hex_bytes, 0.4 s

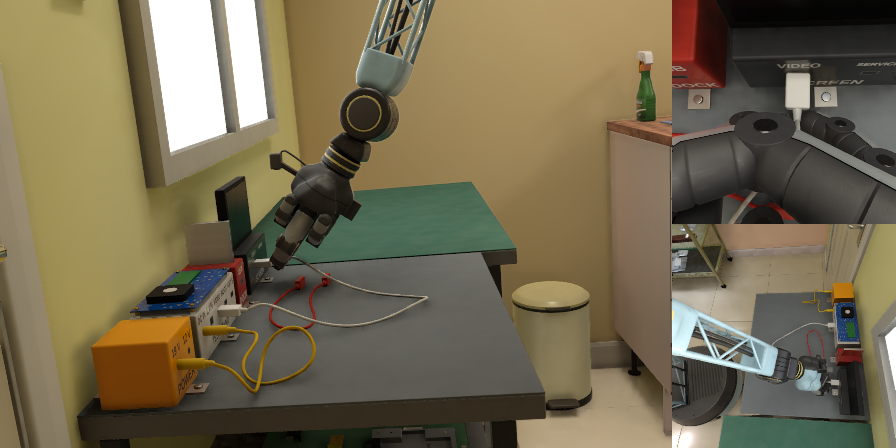R -119 280 1141, -60 80 4, 14 5 99, 2, tips 0 -3 165, 30 -54 60, 0 22 179, -30 -55 59. Camera 1126, -2 20 98, 100 10 0

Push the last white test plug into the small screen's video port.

8017FA8018018007FFDAF80079F800800800800800888819800800800
